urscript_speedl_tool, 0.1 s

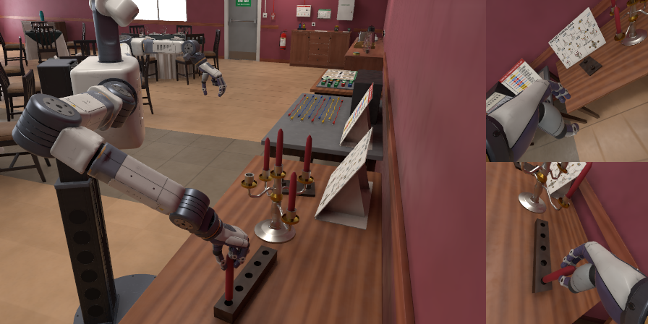R -25 603 748, 0 100 0, 85 0 52, 13, tips 15 33 125, 24 62 125, 6 61 125, -10 41 57, -21 40 52. L -134 396 1698, 0 100 0, -97 0 24, 55, tips 15 -12 125, 24 -82 125, 6 -82 126, -10 -40 66, -21 -39 59. Base. Camera 769, 1 40 92, 100 -2 0

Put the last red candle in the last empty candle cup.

speedl(in_tool([0.000, 0.000, 0.000, 0.00, 0.00, 0.00]), a=5) # right
rq_move(255) # right
set_thumb([0.000, 0.000, 0.000]) # right
set_index([0.000, 0.000, 0.000]) # right
set_middle([0.000, 0.000, 0.000]) # right
set_ring([0.000, 0.000, 0.000]) # right
set_little([0.000, 0.000, 0.000]) # right
speedl(in_tool([0.000, 0.000, 0.000, 0.00, 0.00, 0.00]), a=5) # left
rq_move(108) # left
set_thumb([0.000, 0.000, 0.000]) # left
set_index([0.000, 0.000, 0.000]) # left
set_middle([0.000, 0.000, 0.000]) # left
set_ring([0.000, 0.000, 0.000]) # left
set_little([0.000, 0.000, 0.000]) # left
set_base([0.000, 0.000, 0.00])
